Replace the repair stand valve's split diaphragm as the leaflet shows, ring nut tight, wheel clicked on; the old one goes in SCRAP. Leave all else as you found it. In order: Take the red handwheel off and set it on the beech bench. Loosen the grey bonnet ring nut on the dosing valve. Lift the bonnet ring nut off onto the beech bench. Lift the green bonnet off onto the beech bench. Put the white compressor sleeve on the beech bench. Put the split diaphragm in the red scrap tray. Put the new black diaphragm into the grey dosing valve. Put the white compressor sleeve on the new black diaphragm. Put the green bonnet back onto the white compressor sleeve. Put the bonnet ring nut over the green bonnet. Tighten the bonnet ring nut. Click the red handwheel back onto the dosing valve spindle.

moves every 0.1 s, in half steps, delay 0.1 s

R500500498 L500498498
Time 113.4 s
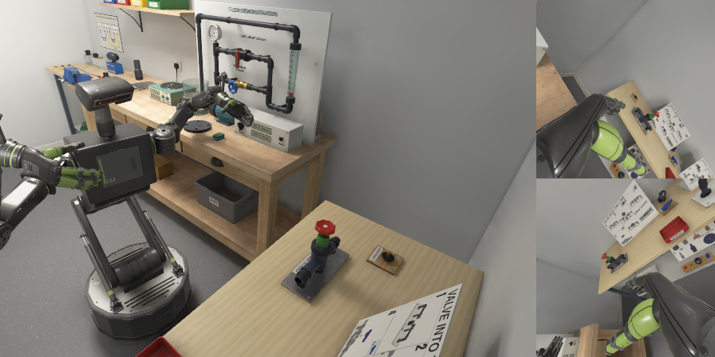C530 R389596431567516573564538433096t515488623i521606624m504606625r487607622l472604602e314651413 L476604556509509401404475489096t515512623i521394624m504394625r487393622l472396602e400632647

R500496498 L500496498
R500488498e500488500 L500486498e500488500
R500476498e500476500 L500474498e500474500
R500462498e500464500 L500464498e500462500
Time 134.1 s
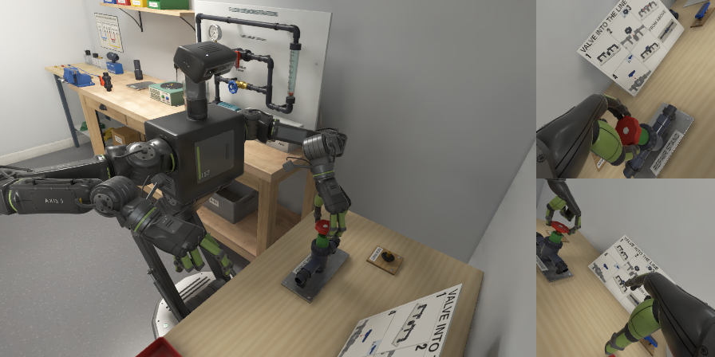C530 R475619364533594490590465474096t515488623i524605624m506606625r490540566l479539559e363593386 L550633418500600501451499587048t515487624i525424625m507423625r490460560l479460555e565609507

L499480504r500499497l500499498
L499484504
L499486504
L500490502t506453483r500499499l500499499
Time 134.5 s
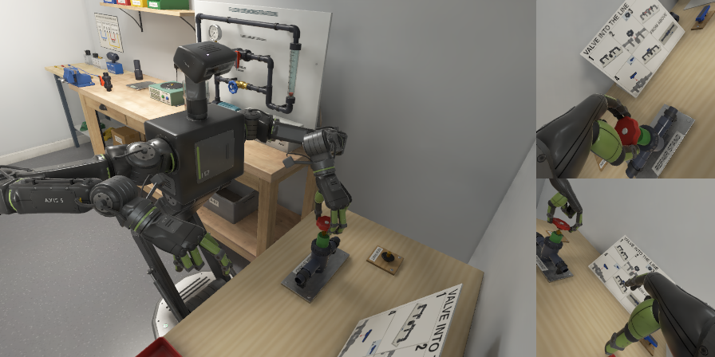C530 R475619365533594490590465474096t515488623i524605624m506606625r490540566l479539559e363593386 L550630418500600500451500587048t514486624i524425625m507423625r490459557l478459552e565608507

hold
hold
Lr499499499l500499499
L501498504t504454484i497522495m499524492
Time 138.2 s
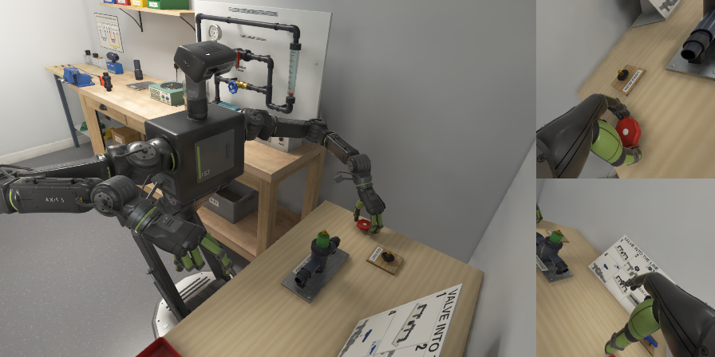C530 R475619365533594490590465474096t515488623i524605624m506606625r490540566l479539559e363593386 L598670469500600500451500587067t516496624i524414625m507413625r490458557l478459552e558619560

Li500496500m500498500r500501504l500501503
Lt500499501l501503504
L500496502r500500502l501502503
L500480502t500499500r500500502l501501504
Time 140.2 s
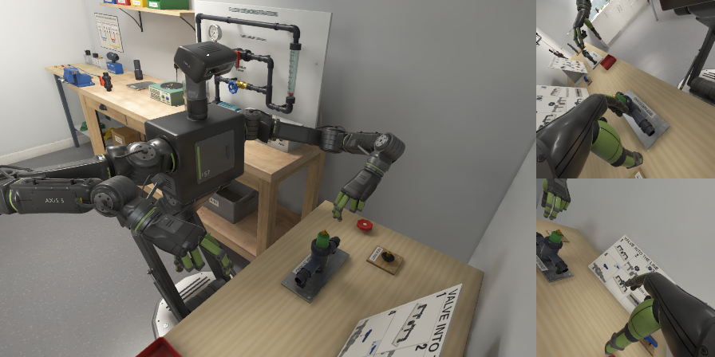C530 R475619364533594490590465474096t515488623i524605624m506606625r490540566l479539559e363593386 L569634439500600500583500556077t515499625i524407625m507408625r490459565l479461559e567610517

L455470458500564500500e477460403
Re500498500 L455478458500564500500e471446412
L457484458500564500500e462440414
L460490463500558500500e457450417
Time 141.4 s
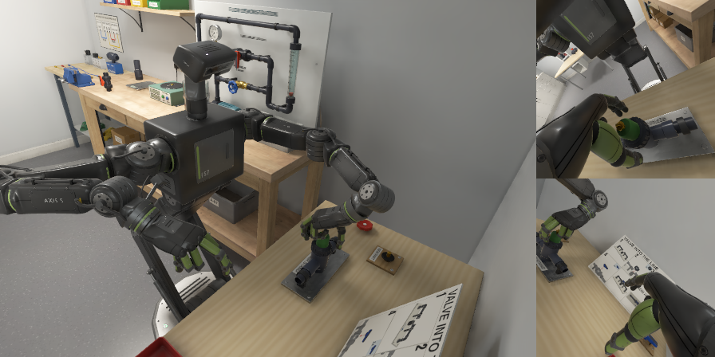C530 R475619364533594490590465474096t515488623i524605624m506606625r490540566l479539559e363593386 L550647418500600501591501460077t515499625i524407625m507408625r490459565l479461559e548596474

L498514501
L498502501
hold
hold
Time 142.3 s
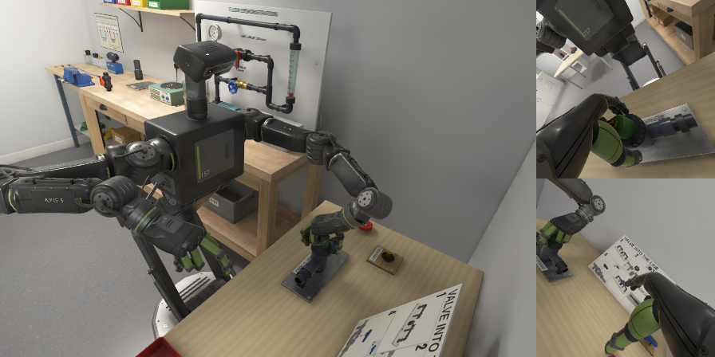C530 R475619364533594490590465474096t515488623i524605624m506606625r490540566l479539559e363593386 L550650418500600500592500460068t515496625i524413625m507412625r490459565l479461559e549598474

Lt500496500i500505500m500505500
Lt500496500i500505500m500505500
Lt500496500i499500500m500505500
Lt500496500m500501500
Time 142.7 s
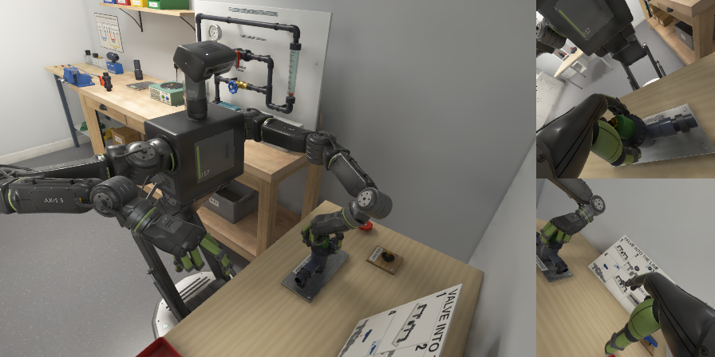C530 R475619364533594490590465474096t515488623i524605624m506606625r490540566l479539559e363593386 L549650418500600500592500460058t515491625i524418625m507418625r490459565l479461559e549598474

Lt500499500i500501500m500501500
Lt501481498i500511499m500510498r500500499l500499499
Lt503464492i499520497m499519495r500500497l501500497
L499498504498492500500t504454486i498525495m499524492
L501498504498468500500r500500497l501500497
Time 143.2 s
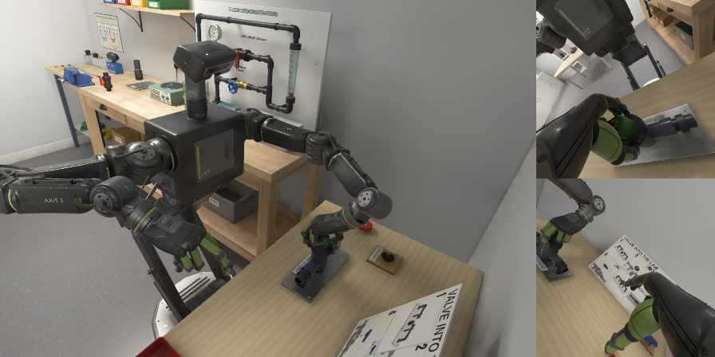C530 R475619364533594490590465474096t515488623i524605624m506606625r490540566l479539559e363593386 L549650418500600500592500460053t515487624i524419625m506420625r490459564l479461558e549598474

L501498504500448500500t506454484i497526494m499525492r500500497l501500497
L501498504500438500500e538492553
L499498504500444500500t510454484r500500497l500500498
L500498502500466500500
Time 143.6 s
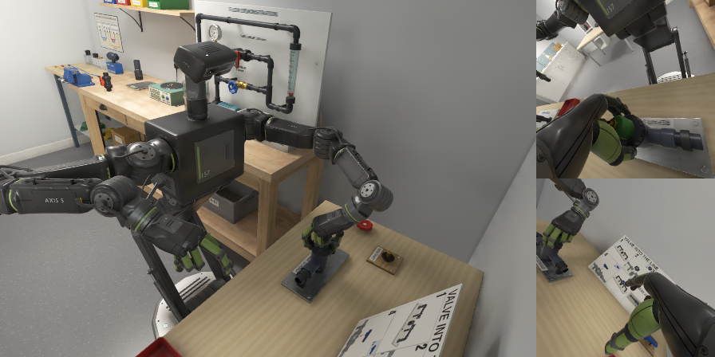C530 R475620365533594490590465474096t515488623i524605624m506606625r490540566l479539559e363593386 L550650418500600500600500496051t510486624i526420625m505420625r490460560l480461555e555598483

R500496502500500500500 Lt510454484r500499497l500499498
hold
hold
L500498506498456500500t507456486i496524495m501521494r499499498l500499499
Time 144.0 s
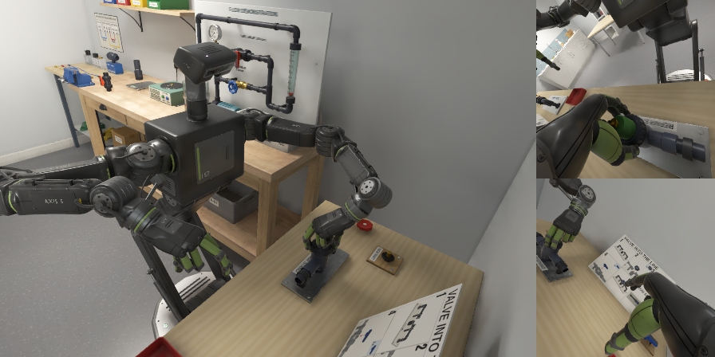C530 R475619364533594491590466474096t515488623i524605624m506606625r490540566l479539559e363594386 L550650418500600501600500506051t514487624i525420625m504422625r490459558l479460552e558597487

L500500506498412500500t507461489i497521496m501519495
L500500508500394500500t505465491i497519497m501516496e538480604
L498500508500394502500t504468492i498518497m502515496r500499499l500499499e525462591
L498500508500402502500t504470493i497517497m502514496e512454573
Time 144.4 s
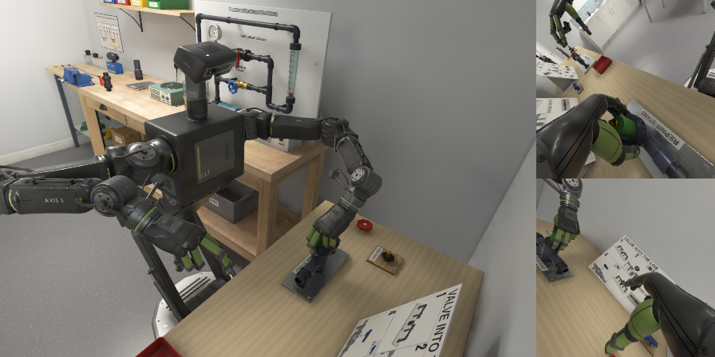C530 R475619365533594490590465474096t515488623i524605624m506606625r490540566l479539559e363593386 L550650418501600500578499563052t515487624i524420625m504422625r490458556l479459551e564595502

L496500507500412500500t504471494e500442549
L494502507500422500500t504473495i497516498m501513497r500499500e489428526
L494502507500436502500t504474495i498515498e478418505
L494502507500444500500e467410485
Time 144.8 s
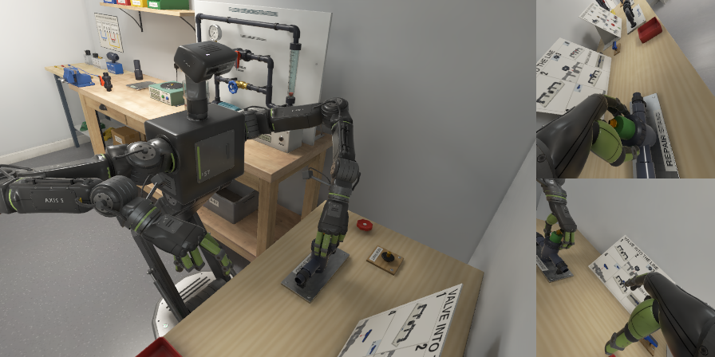C530 R475619364533594490590466474096t515488623i524605624m506606625r490540566l479539559e362593386 L550650418500600500526500597052t514488624i524420625m505421625r490457556l478458551e564583513

L497502505502446500500e454406470
L496502507502446500500t506474496m501512497e448416460
L496502507502448499500t506475496e461444467
L494504507502450499500e483482479
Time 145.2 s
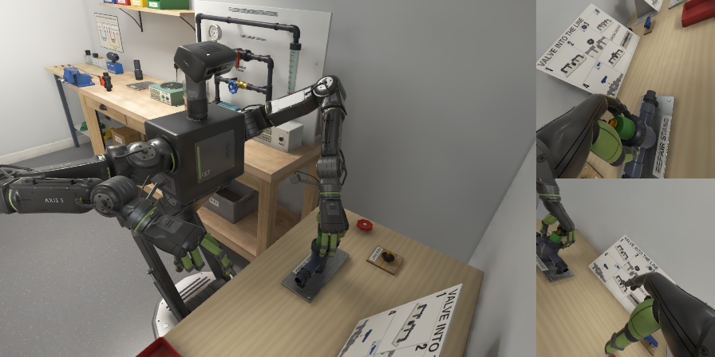C530 R475619364533594491590466474096t515488623i524605624m506606625r490540566l479539559e363593386 L550650418500600500486500599052t514487624i524420625m505421625r490457556l478458551e556564508

L495504505502450500500e501508486
L495504505500446500500e512528486
L495504503502424499500e514540470
L493502502502404500500
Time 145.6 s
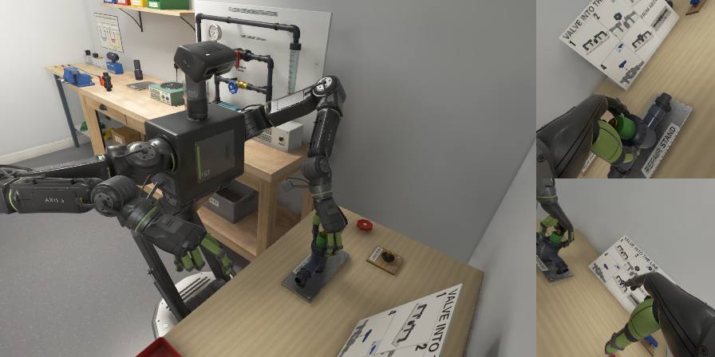C530 R475619365533594490590466474096t515488623i524605624m506606625r490540566l479539559e363593386 L550650418500600499448500585052t515488624i524420625m505421625r490457556l478458551e555564506

L494502500500394500500
L494502499500394498500e473526413
L495502497502394499500e482550417
L497502497502392500500
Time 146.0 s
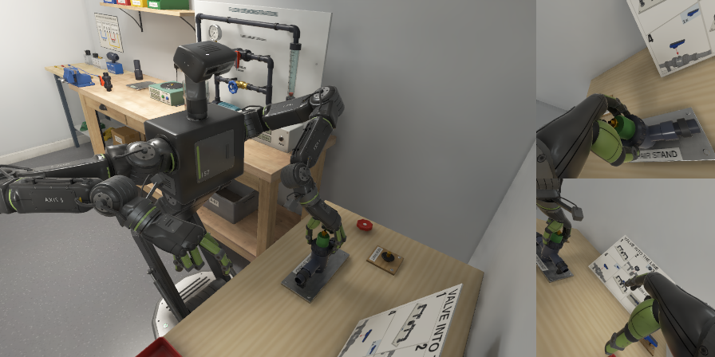C530 R475619365533594490590466474096t515488623i524605624m506606625r490540566l479539559e363593386 L550649419500600499403500524052t514488624i524420625m505421625r490457556l478458551e552568492

L497502497502392500500
L499500496500394500500
L499500496500394500500e468552438
L499500496500402500500e480570450
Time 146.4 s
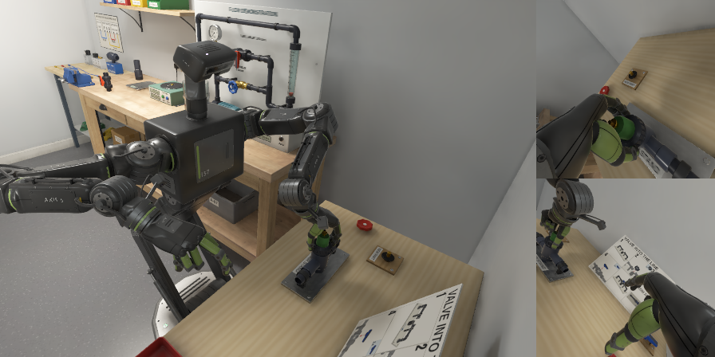C530 R475619365533594490590466474096t515488623i524605624m506606625r490540566l479539559e363593386 L549649419500600500416500446052t514488624i524420625m505421625r490457556l478458551e546577477

L499500496500442500500
L501502496500480500500
hold
hold
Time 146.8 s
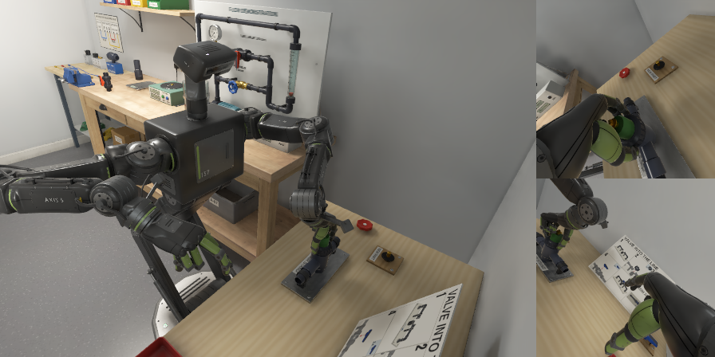C530 R475619365533594490590466474096t515488623i524605624m506606625r490540566l479539559e363593386 L549650419500600500440500420052t513487624i524420625m505420625r490457556l478458551e543586471

Lt505483498i498510499m501509498
Lt501495500i499503500m500503500
Lt500501500i500499500m500499500
Lt500504500i500497500m500497500
Lt501506500i500495500m501495500
Lt501506500i500494500m501495500r500500503l500501501
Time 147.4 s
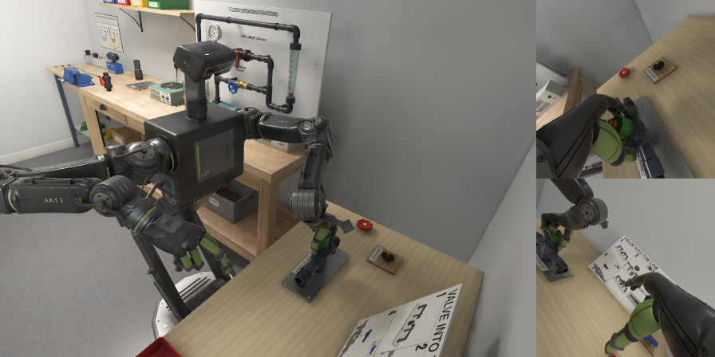C530 R475619364533594490590466474096t515488623i524605624m506606625r490540566l479539559e363593386 L549650418500600500440500420057t513489624i524417625m505417625r490457556l478458551e543586470

Lt501503500i500497500m501496500r500502506l500502505
Lt501500500i499500500m501498500r500502504l500501504
L499496504500510500500m501501500r500502506l501501506
L501496504500550500500i500501500r500501505e510472519
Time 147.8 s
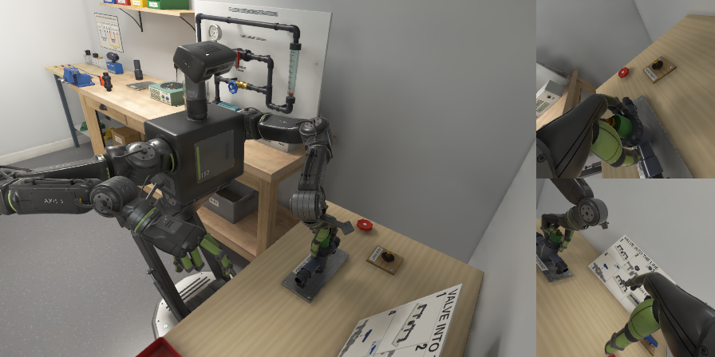C530 R475619364533594491590466474096t515488623i524605624m506606625r490540566l479539559e363593386 L549650417500600500440500420066t514494624i524413625m506412625r490458561l478460554e543586470

L501498504500588500500l501501504
L501498504500604500500l500500502
L499498504500608500500
L500498502500608502500
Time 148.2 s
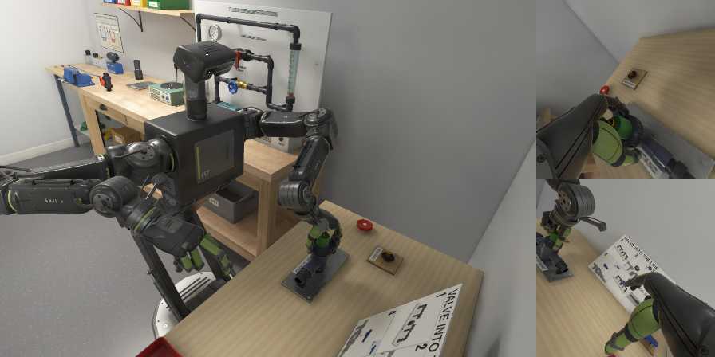C530 R475619364533594491590466474096t515488623i524605624m506606625r490540566l479539559e363593386 L550650418500600500407500463065t514493624i524414625m507414625r490460565l479461559e548580478

L500498502500608502500e542486579
L500498502500608500500
L499498504500606500500r500500501e538504586
L499498504500604502500
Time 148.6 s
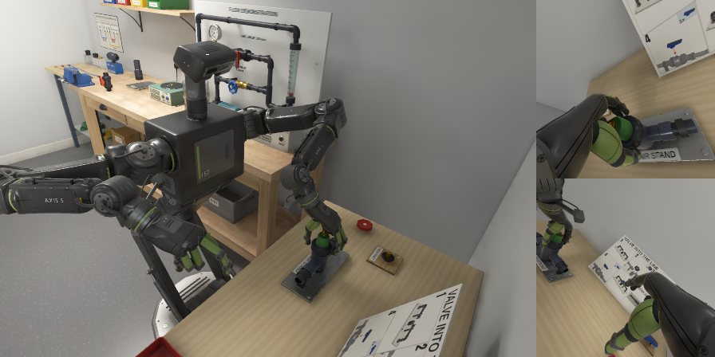C530 R475619365533594491590465474096t515488623i524605624m506606625r490540566l479539559e363593386 L550650418500600501410500543065t514493624i524414625m507414625r490459566l478461559e557578495

L500498502498602501500e526516575
L500498502498590501500
L500498502500578502500
L500498502500572502500
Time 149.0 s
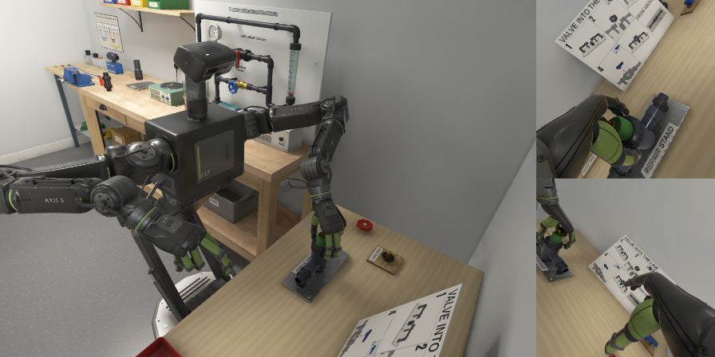C530 R475619365533594490590466474096t515488623i524605624m506606625r490540566l479539559e363593386 L549650418501600500463500593065t514493624i524414625m507414625r490460566l478461559e563580511

L502496500498568501500
L501496502498566501500e508530508
L501496504500566500500
L501496504500572500500
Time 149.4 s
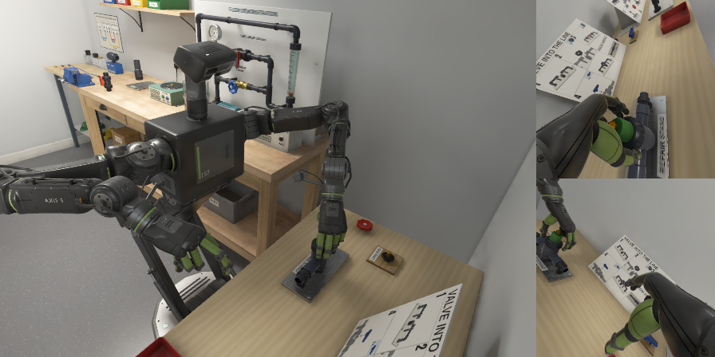C530 R475619364533594491590466474096t515488623i524605624m506606625r490540566l479539559e363593386 L549650418500600500514500599065t515493624i524414625m507414625r490460566l478461559e565586515

L499498504500580500500
L499498504498586500500e495544453
L500498502498596500500
L500498502500604500500
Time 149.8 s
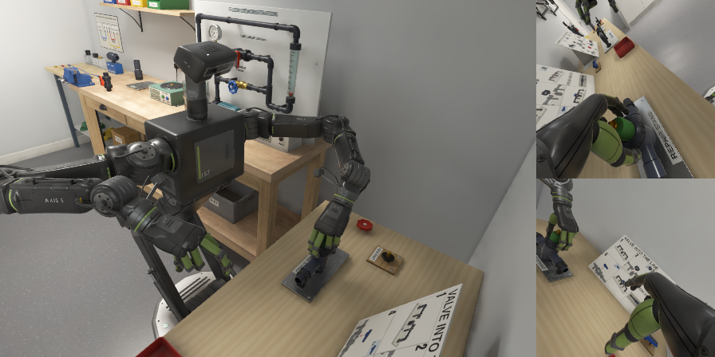C530 R475619364533594490590466474096t515488623i524605624m506606625r490540566l479539559e363593386 L550650418500600500566500575065t515493624i524414625m507414625r490460566l478461559e566597508

L497498503500608500500e461510393
L499498504500610498500
L501496504500608498500
L499496504500598498500
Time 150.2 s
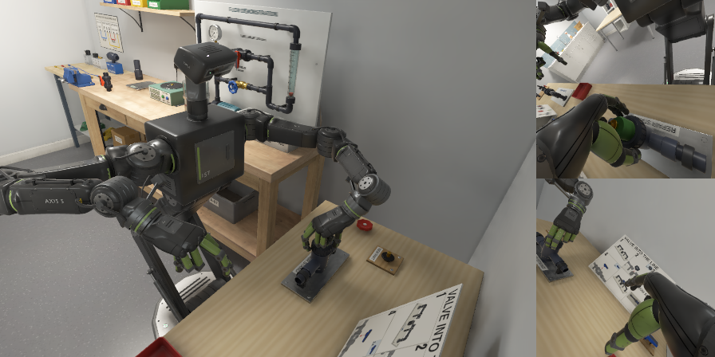C530 R475620364533594491590466474096t515488623i524605624m506606625r490540566l479539559e363594386 L549649418500600499600500505065t515493624i524414625m507414625r490460566l478461559e558600488

L499496504500560498500
hold
hold
hold
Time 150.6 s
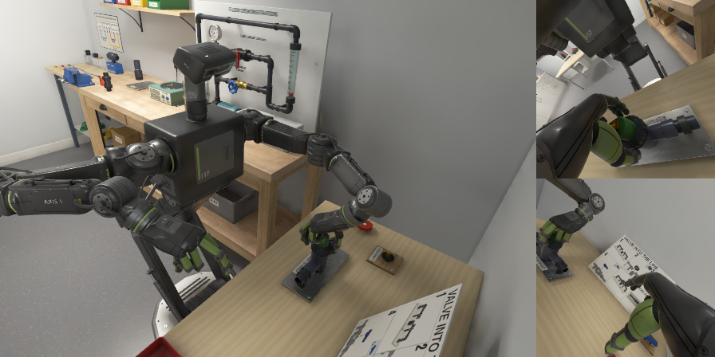C530 R475619364533594491590466474096t515488623i524605624m506606625r490540566l479539559e363594386 L549649418499600500592501460065t515493624i524414625m507414625r490460566l478461559e550601475

L501498502500500498500
L500498502t500498500i500501500m500501500
Lt500495500i500505500m500505500
Lt500495500
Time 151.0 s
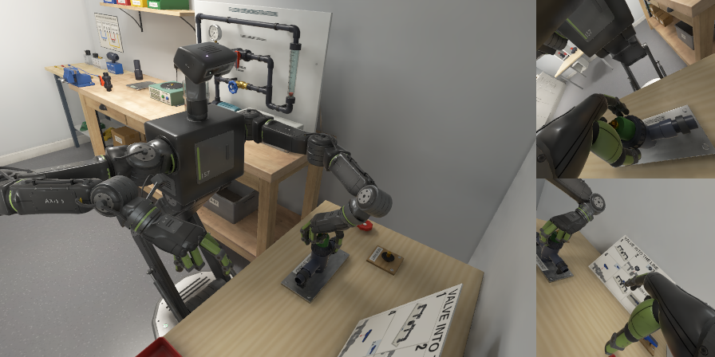C530 R475619364533594491590466474096t515488623i524605624m506606625r490540566l479539559e363594386 L549649418500600500592500460064t515493624i524414625m507414625r490460566l478461559e549601475

Lt500495500i500505500m500505500
Lt501500500i500505500m500505500
Lt501501500i500505500m500505500
Lt501499500i500501500m500501500
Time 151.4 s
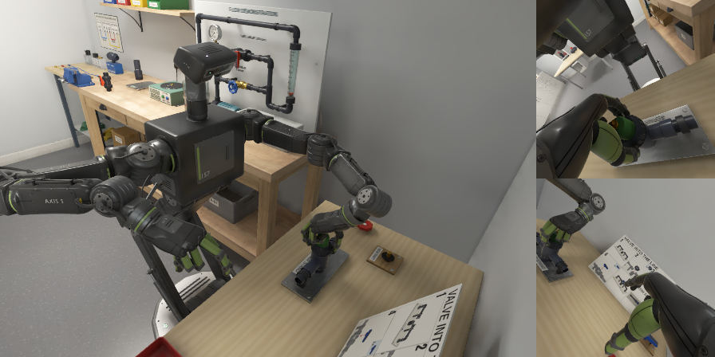C530 R475619364533594491590466474096t515488623i524605624m506606625r490540566l479539559e363594386 L549649418500600500592500460056t514490624i524419625m507419626r490460566l478461559e550601475

Lt501490500i499502500m500502499r500500498l500500499
Lt501483499i499505500m499505499r500500497l501500497
Lt501480498i499508499m499508498
Lt501482498r500500497
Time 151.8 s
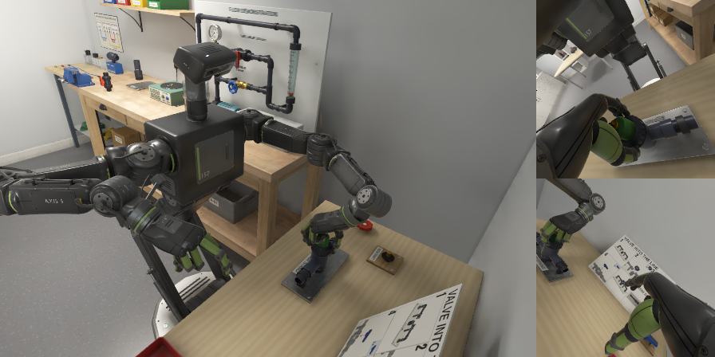C530 R475619364533594491590466474096t515488623i524605624m506606625r490540566l479539559e363594386 L549649418500600500592500460054t514489624i524420626m507420625r490460565l478461558e550601475

L497498503500472500500t502482498i499510499m500510498r500500497l501500498e517494521
L499500504500428500500l500500498
L499500504500400500500t501481498m500509498r500500497l500500498
L499500504500392500500l500500498e556500603
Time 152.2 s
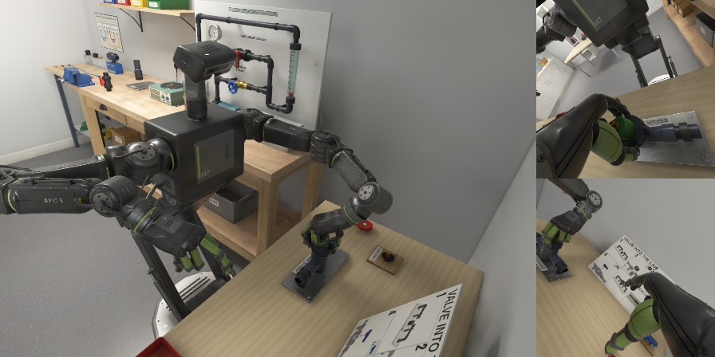C530 R475619364533594490590465474096t515488623i524605624m506606625r490540566l479539559e363593386 L549649418501600500599499484053t514488624i524420625m506421625r490460561l479461555e554600481

L500500502498390501500
L500500502498390501500t503481498r500499497l500499498e537484600
L498500501498396501500
L498500501498406500500e511450565
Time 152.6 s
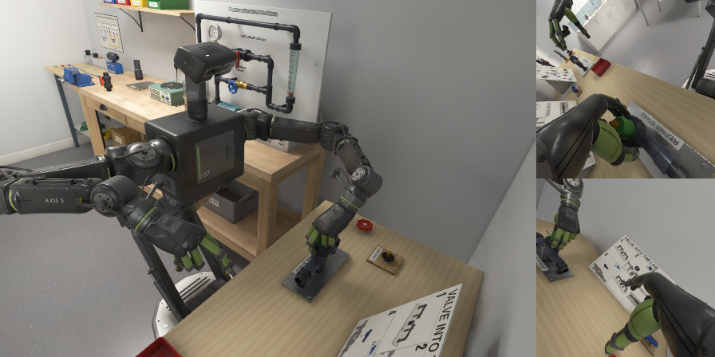C530 R475619365533594491590466474096t515488623i524605624m506606625r490540566l479539559e363593386 L550649418501600501580499560053t513489624i524421625m506421625r490460559l479460553e565598504

L497500503500414500500r500499498l500499499
L497502503500424502500e492432523
L498502501498434501500
L498502501500438500500t505481498r499498499l500499499
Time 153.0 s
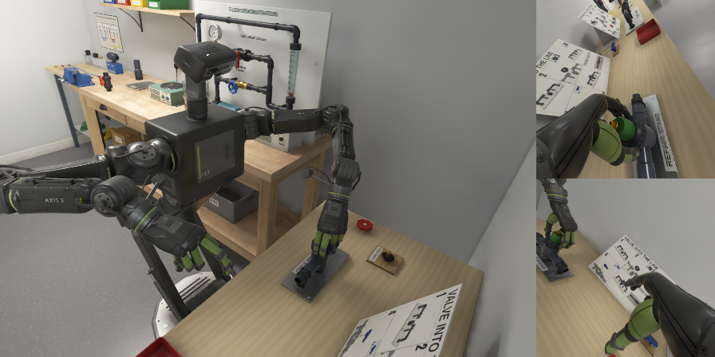C530 R475619365533594491590466474096t515488623i524605624m506606625r490540566l479539559e363593386 L550649418500600500527500596053t512489624i524421626m506421625r490458556l478459552e565586514

L497502503500438498500e485454488
L497504503500438498500e493488486
L498502501500436498500e502516484
L498502501500430498500e505534472
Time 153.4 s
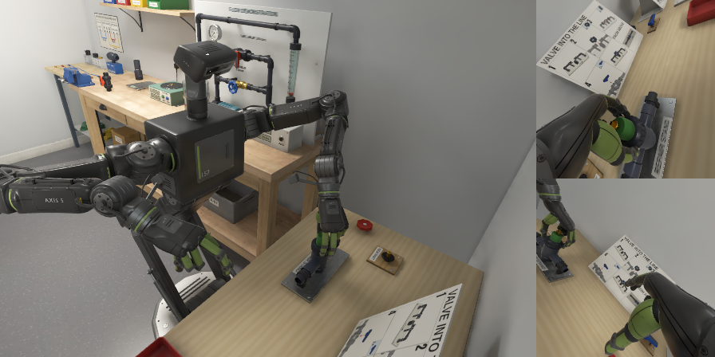C530 R475619364533594491590466474096t515488623i524605624m506606625r490540566l479539559e363593386 L550649418500600500481500598053t513489624i524421626m506421625r490457556l478458551e563577513

L498502501500414500500
L498502501500398500500
L498502501500392498500
L498502501502390499500
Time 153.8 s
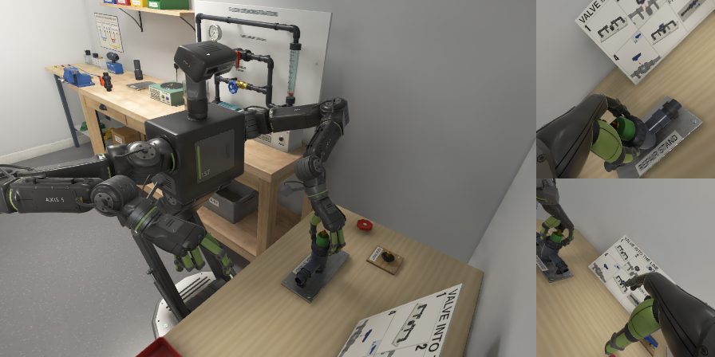C530 R475619365533594490590466474096t515488623i524605624m506606625r490540566l479539559e363593386 L550649418499600500426499568053t513489624i524421626m506421625r490457556l478458551e562580504

L498502501502390499500e456502404
L498502501502392499500e449498409
L498500501502392499500
L498500500500390498500
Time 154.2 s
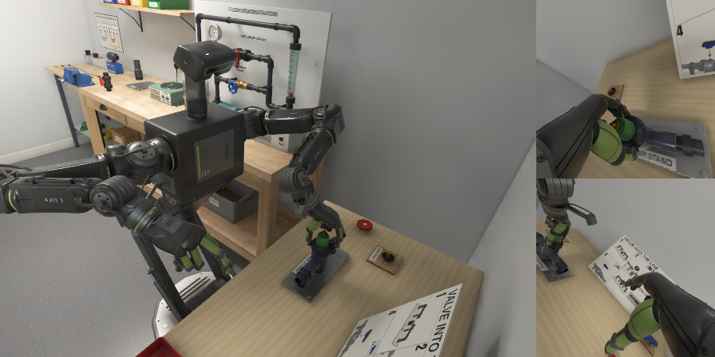C530 R475619364533594490590466474096t515488623i524605624m506606625r490540566l479539559e363593386 L550649418499600499400499493053t513489624i524421626m506421625r490457556l478458551e553580485

L498500500500390498500
L498500501502406499500
L500500500502446500500
L500500500500482500500
